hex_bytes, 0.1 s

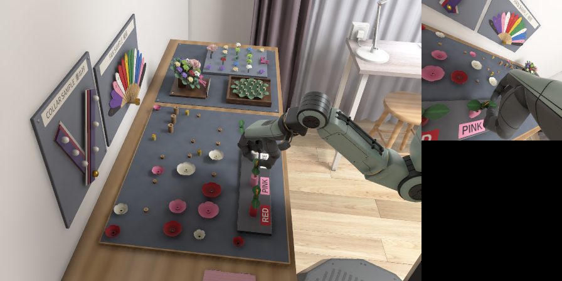R 156 719 794, 0 100 0, -75 0 66, 6, tips 22 37 129, 24 71 130, 8 54 78, -13 51 69. Base. Camera 809, 2 63 78, 100 -4 0

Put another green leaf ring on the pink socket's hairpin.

800800800800800800F928047D08137FD82D80C8007F88268007F9827800800800
